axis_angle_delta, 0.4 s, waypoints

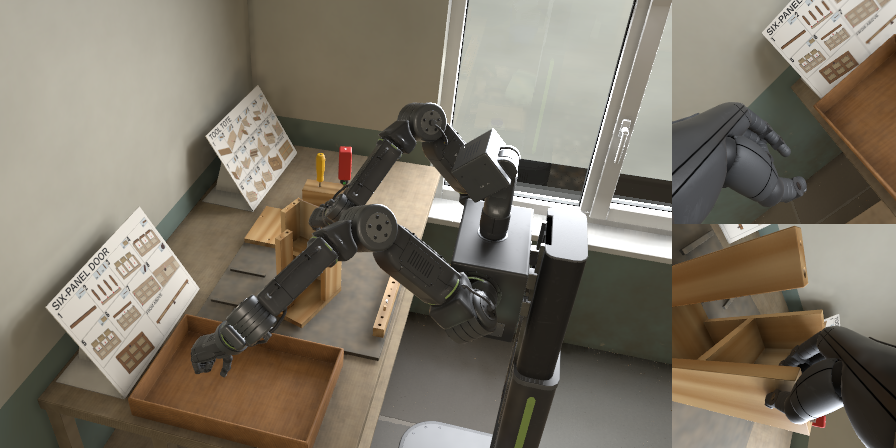R 469 -76 1075, -14 -56 -82, 97 -24 0, 9, tips 14 29 104, 18 50 105, 4 50 105, -10 50 102, -24 46 92. L 540 480 1111, 0 0 -100, -100 1 0, 14, tips 13 -21 104, 13 -58 105, 5 -37 62, -8 -34 56, -18 -32 50. Base. Camera 70 1301 2134, 21 -78 -58, -96 -28 2

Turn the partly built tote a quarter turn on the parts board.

right position: -3.5 -10.9 -0.2; rotation: 0.95 -0.30 0.00 26.2; gripper: 0.0; thumb: 0.6 4.6 -3.4; index: -0.2 -2.8 -1.6; middle: 0.1 -1.9 -1.1; ring: 0.1 -0.8 -0.4; little: 0.0 0.1 0.0
left position: 0.0 -0.1 0.0; gripper: 1.4; thumb: 0.0 0.0 0.0; index: -0.1 0.0 0.0; middle: 0.0 0.0 0.0; ring: 0.0 0.0 0.0; little: 0.0 0.0 0.0
base: 0.0 0.0 0.0
